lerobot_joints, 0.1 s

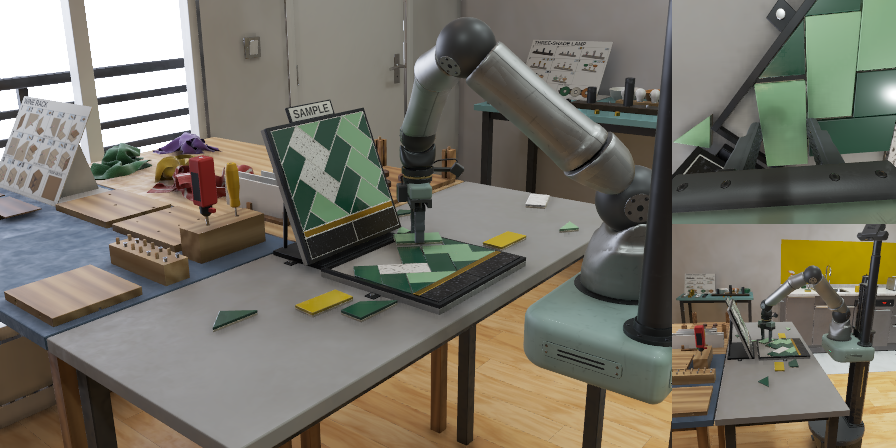R joints -36 44 -56 110 47 52 92, 520 -46 43, 0 0 -100, -70 72 0, 50. Torso joints 523. Base. Camera -406 1235 581, 64 -70 -31, -74 -67 -3
{"j1.pos": -36.2, "j2.pos": 44.5, "j3.pos": -55.6, "j4.pos": 110.4, "j5.pos": 47.4, "j6.pos": 51.6, "j7.pos": 92.0, "grip.pos": 45, "t1.pos": 522.7, "forward.pos": 0.0, "left.pos": 0.0, "turn_left.pos": 0.0}

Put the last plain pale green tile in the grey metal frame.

{"j1.pos": -35.7, "j2.pos": 45.0, "j3.pos": -54.8, "j4.pos": 110.5, "j5.pos": 48.0, "j6.pos": 50.9, "j7.pos": 91.5, "grip.pos": 36, "t1.pos": 522.8, "forward.pos": 0.0, "left.pos": 0.1, "turn_left.pos": 0.0}
